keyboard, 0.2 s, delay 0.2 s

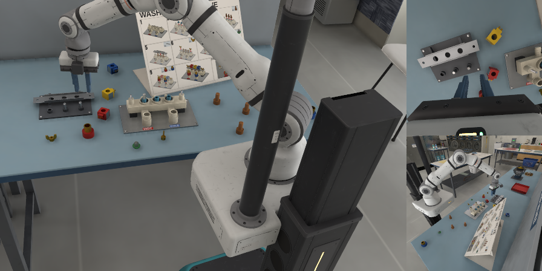R -322 792 1121, 0 100 0, 100 0 6, 26. Base. Camera 893, 6 65 76, 100 -9 0

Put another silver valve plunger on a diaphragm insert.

> a13 f12 s1 e3
